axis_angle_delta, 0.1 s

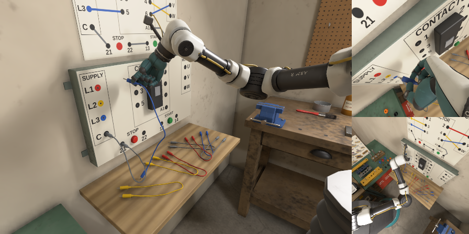R 517 -541 391, 75 33 -58, 0 -87 -49, 0, tips 19 38 105, 18 60 106, 6 45 63, -10 42 56, -22 41 51. Base. Camera 471 105 549, -14 -90 -41, -99 16 -2

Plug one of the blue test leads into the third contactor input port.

position: -0.2 -0.2 5.8; rotation: 0.61 -0.36 -0.70 10.0; thumb: 0.1 1.2 -0.8; index: 0.2 -1.2 -0.7; middle: 0.0 0.0 0.0; ring: 0.0 0.0 0.0; little: 0.0 0.0 0.0
base: 0.0 0.0 0.0
